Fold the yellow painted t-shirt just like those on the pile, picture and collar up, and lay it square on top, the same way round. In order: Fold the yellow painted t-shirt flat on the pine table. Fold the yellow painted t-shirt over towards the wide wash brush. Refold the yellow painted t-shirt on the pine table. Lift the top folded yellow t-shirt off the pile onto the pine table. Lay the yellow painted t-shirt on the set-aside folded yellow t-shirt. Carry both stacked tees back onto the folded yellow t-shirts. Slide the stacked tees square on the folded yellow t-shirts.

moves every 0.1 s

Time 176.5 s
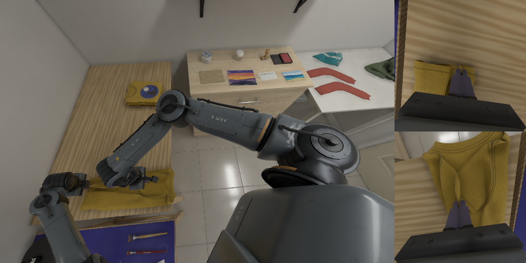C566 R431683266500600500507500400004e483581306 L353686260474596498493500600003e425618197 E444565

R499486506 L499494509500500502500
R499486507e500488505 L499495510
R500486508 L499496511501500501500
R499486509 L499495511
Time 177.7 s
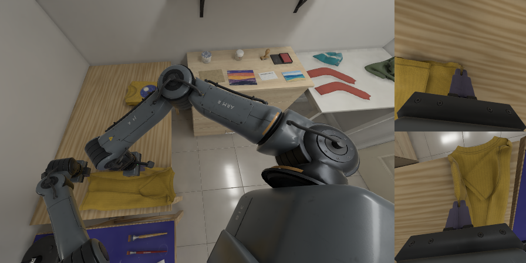C566 R430667278500600500507500400004e487568314 L352681274469595501494497600003e426610208 E444565

R499494511e503492504 L499499510501500502500e501492509
R498495511e503495504 L499499509e501492508
R499497510 L499500509501500501500
R499497509 L499500508
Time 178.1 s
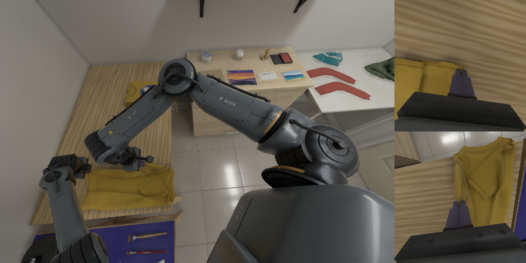C566 R430665283500600500507500400004e488566316 L351681279467594503494495600003e426606212 E444565

R499497509 L500500507501500501500
R499498508 L499499507
R500499505
L500500502
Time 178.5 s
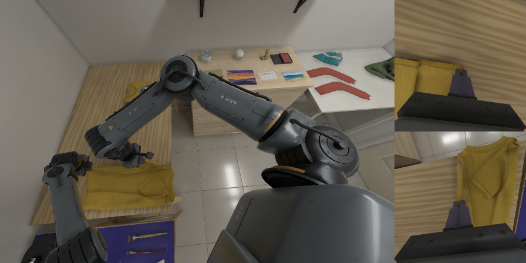C566 R429664286500600500507500400004e489565317 L351681281466594503494494600003e427602215 E444565

hold
hold
hold
hold
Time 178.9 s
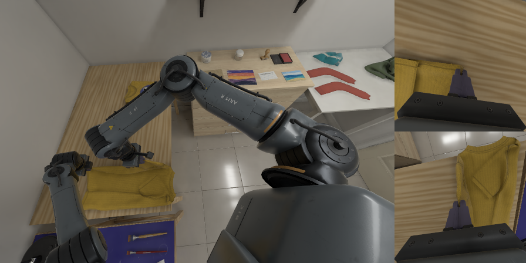C566 R429664286500600500507500400004e489565317 L351681281466594503494494600003e427602216 E444565

hold
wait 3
R500499500
L500499501
R500499500e500501500 Le499508496
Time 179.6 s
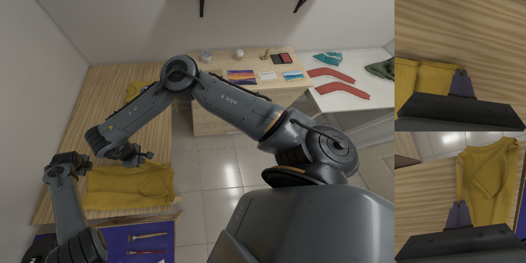C566 R429663286500600500507500400004e489565317 L351680281466594503494494600003e427602216 E444565

Re501503501 Le498515493
Re501505502 Le497518492
Re502505501 Le497518493
Re502506501 Le498520493
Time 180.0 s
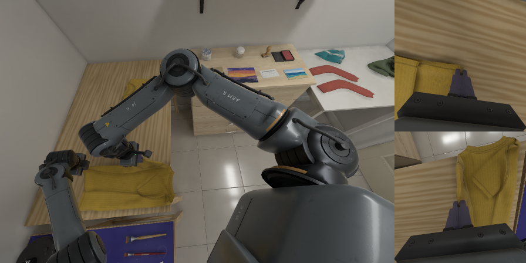C566 R429657286500600500507500400004e490561318 L351675281466594503494494600003e426603213 E444565

Re502507501 Le498521494
Re502508501 L500499500e498521495
Re502508501 Le498521496
Re502509501 Le498520497
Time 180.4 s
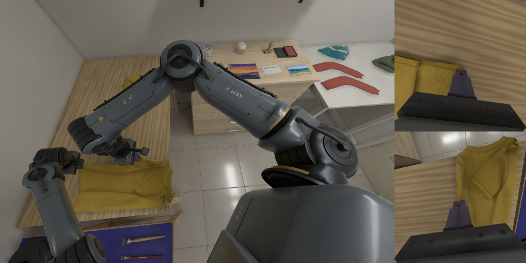C566 R429649286500600500507500400004e491556318 L351666281466594503494494600003e425604210 E444565

Re502509501 Le498520498
Re502509500 Le499519499
Re502508500 Le499518500
Re502508499 L500501500e499516500
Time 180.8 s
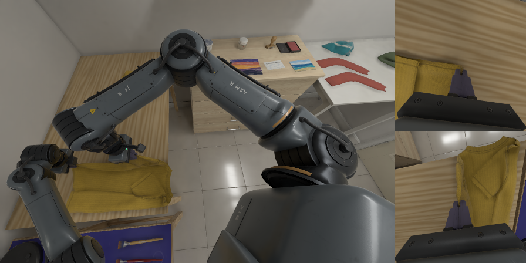C566 R429640286500600500507500400004e492551319 L351657281466594503494494600003e424604210 E444565

Re502507499 Le499514500
Re501506499 Le499511501
R500501500e501505499 Le500509501
Re501504500
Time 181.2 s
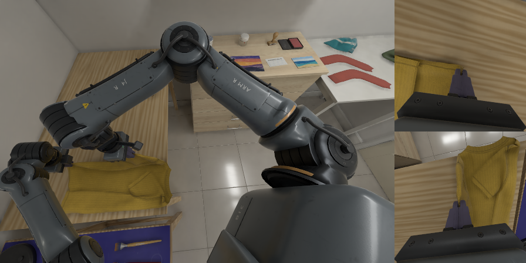C566 R429634286500600500507500400004e492548318 L351652281466594503494494600003e424604210 E444565

hold
hold
hold
hold
R500502503 L500502501501500500500
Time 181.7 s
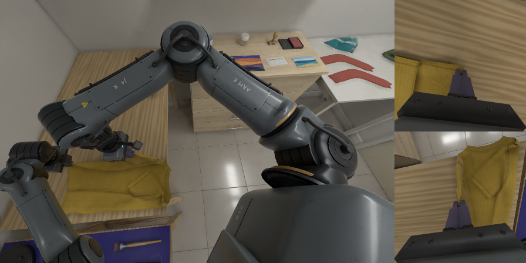C566 R429634286500600500507500400004e493548318 L351651281466594503494494600003e424604210 E444565

R500503505501500500500e500496498 L499502503
R499503507502500500500e500492496 L499502503501500500500
R499502508503500500500e500492496 L500502504502501500500
R499503509503500500500e500493497 L500502504
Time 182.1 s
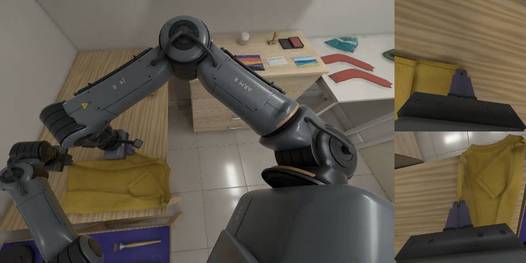C566 R429634289500600502507502400004e493545317 L351651282466594505494493600003e424604210 E444565

R499504509503500500500e500494497 L500503504502500499500
R499504510503500501500e500493497 L499502504502500499500
R499504510503500501500e500495498 L499503504502501500500
R500505510504500500500 L500503504502501500500
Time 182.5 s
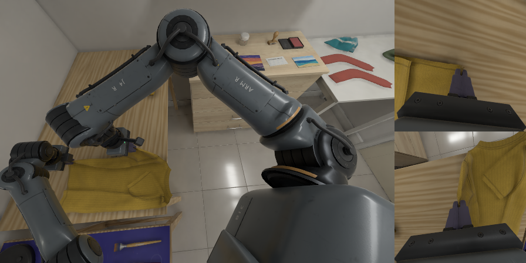C566 R429637293500600507507507401004e493543316 L351653284467594508495490599003e424603211 E444565

R499506510504500500500 L500504504502500500500
R499507510503500500500 L499503505502500500500
R499507511503500501500 L499503505502501500500
R499508511504500501500 L500504504502501500500
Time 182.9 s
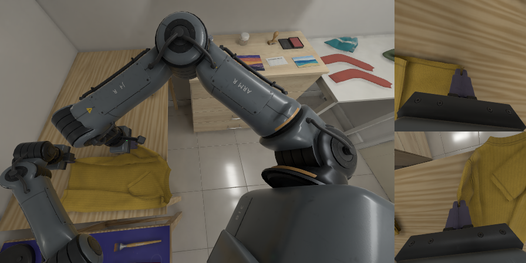C566 R429639298499599513507513401004e492544316 L351654286467594510496487599003e424603212 E444565

R499509511504500500500 L500504504503500499500
R499510510503500500500 L500504504
R499510511503500500500 L499503504502500500500
R499510511503500500500 L500503504502501500500
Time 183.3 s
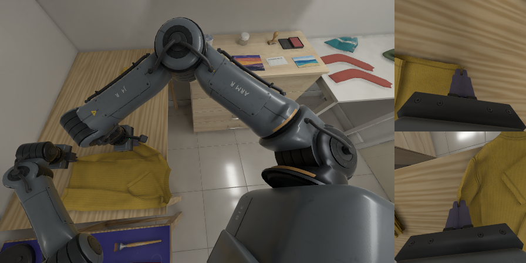C566 R428644303500598518507518402004e491546315 L351656288468594513496484599003e424602212 E444565

R499510510503500501500 L500504503502501500500
R499510509503499501500 L499504504502500500500
R500510509503500500500 L499504504502500500500
R499509508503500500500 L500503503502501500500
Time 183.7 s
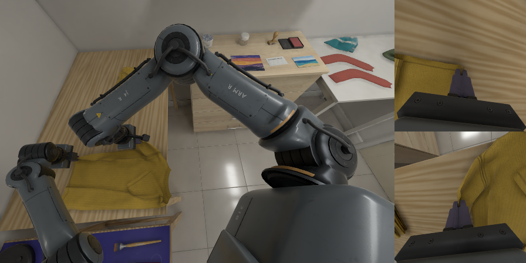C566 R428648306499598522507522403004e490549315 L351658289469594516496482598003e424602213 E444565

R499509507 L500503502502501499500
R500508506502500500500 L500503502502500499500
R500507506502500501500 L500502503
R499504504 L500502502501500500500
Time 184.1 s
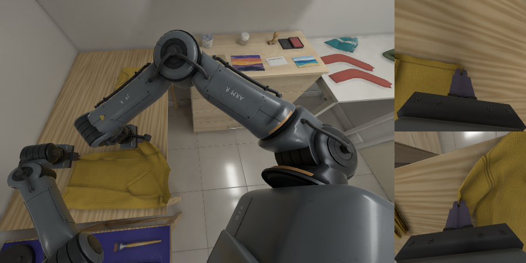C566 R428652310498597525507525403004e490551315 L351659290470593518496480598003e425602213 E444565

R500501502501500500500
hold
hold
hold
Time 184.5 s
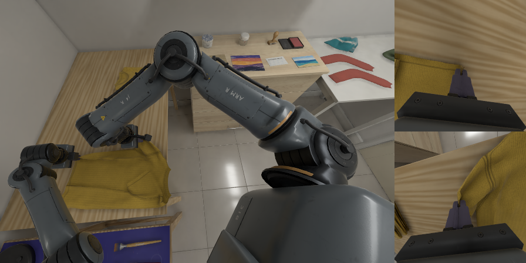C566 R428652310498597526507526404004e489551315 L351659291470593519497479598003e425602213 E444565

hold
hold
R500497497 L500499499
R500494494499500500500e500492497 L500498498
R500492492e500492497 L500498498
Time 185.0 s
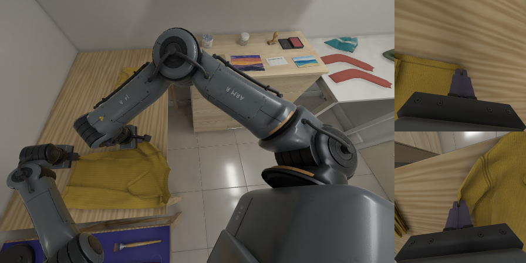C566 R428650309498597525507525403004e489549315 L351659290470593519497479598003e424603212 E444565

R501492492 L500498498
R501491492 L500498498
R501491491 L500498497
R501490490 L500498497
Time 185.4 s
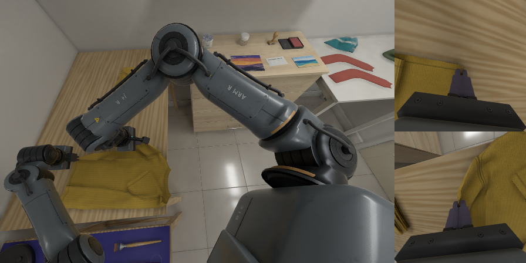C566 R428646305498597525507525403004e489547314 L351658289470593519496479598003e424604211 E444565

R501490489499500499500 L500497496
R502491488 L500497496
R501491487 L500498496
R501490486e499488492 L501498495
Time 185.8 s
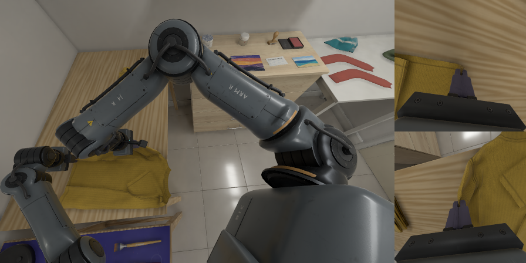C566 R429642299499597524507524403004e489545312 L351657287470593519497479598003e424605210 E444565

R502490485499500500500e500483490 L501498494501500500500
R502491484e499487490 L500497494502500500500
R502492483 L500498494
R502493482 L501498493502501499500
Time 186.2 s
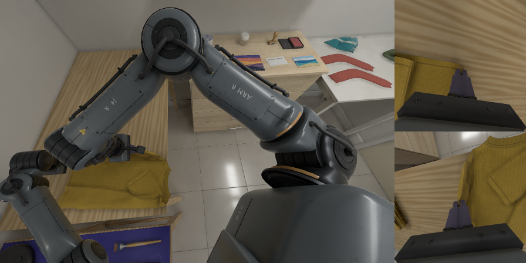C566 R429638292499597523507523403004e488539308 L351656284470593521497477597003e425609207 E444565

R502495482499500500500 L501498493
R502497480 L500499493502500500500
R502498480e496494488 L500500493502500500500
R502500480499500500500e496490484 L501500492502500500500
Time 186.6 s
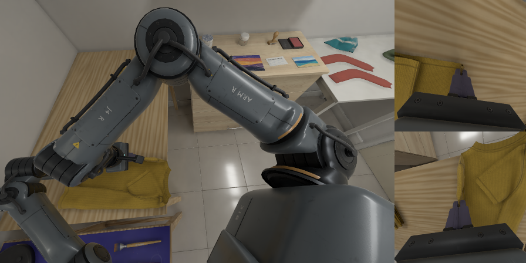C566 R430637284499597522507523403004e487538304 L351655282470593523497475597003e426612204 E444565

R501501480e496494486 L501501492502500500500
R502504480 L501501493503501500500
R502505480499500500500 L500501493503501500500
R501507481 L500502493503500500500
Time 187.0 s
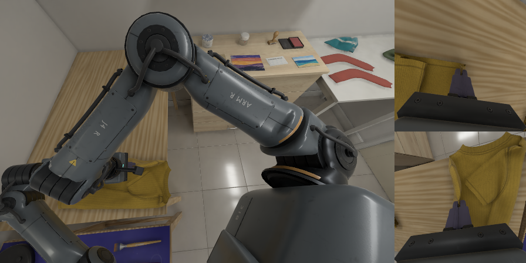C566 R431638274499598521507521402004e485537299 L351655278470591528498471596003e427616202 E444565

R501509481 L500502495503500500500
R501511482 L501503495502501500500
R501511483499500500500 L501503495502501500500
R501512484 L500503495502500499500
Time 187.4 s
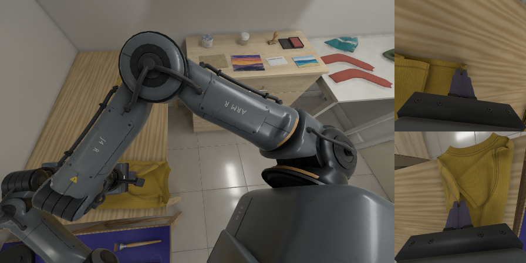C566 R431643266499598520507520402004e482540295 L352657275471591531498467595003e428620199 E444565

R501513485 L500503495502500499500
R500513486 L500503496502500499500
R501514487 L500504496502500500500
R501513489 L500504497502501500500
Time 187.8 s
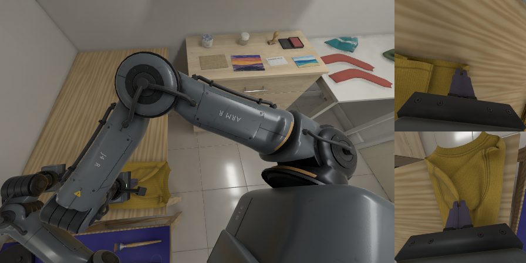C566 R431649260499598520507520402004e479545291 L352658273472590533498465594003e429621198 E444565

R501513489 L501504497502501499500
R500512489 L500503497502500499500
R500512490 L500503497502500500500
R501511491 L500503497502500500500
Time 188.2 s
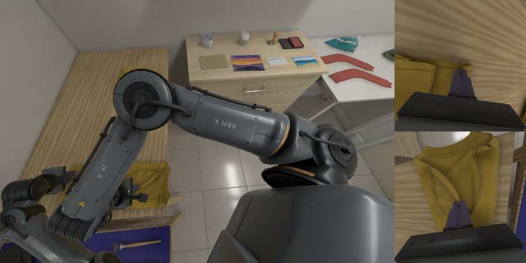C566 R431655255499598520507520402004e477549287 L352660272473589536499462593003e430623197 E444565

R501509493 L501503497
R500506496 L500502499501501499500
hold
L500499501500500500500
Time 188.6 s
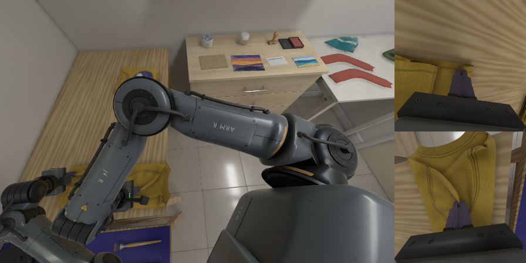C566 R431657254499598520507520402004e476551286 L352660272474589537499461592003e430623196 E444565

hold
hold
hold
R500500500
R501504499 L499501499
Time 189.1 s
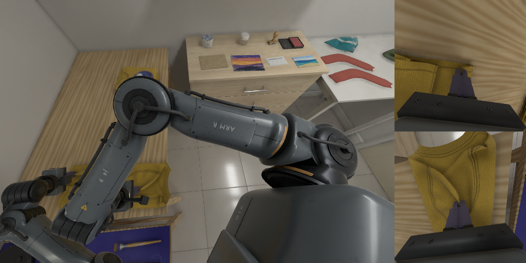C566 R431657254499598520507520402004e476551286 L352660272474589537499461592003e430623196 E444565

R502508497 L500502499
R501509496497500499500 L500502499
R500507497493500499506 L500501499500500500510
R500504499 L500500499500500500507
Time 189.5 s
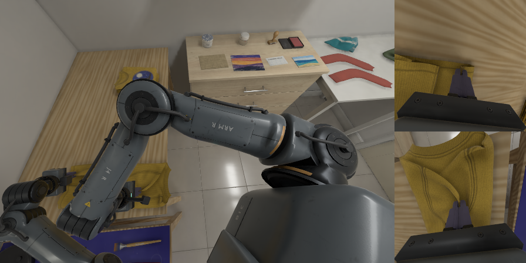C566 R432660252500599515507515401004e476554288 L352661271474589537499462592003e430623196 E444565

R500502499498500500512 L500500499500500500513
R500501496 L500500496
R500500496 L500499495
R501500497 L500499497
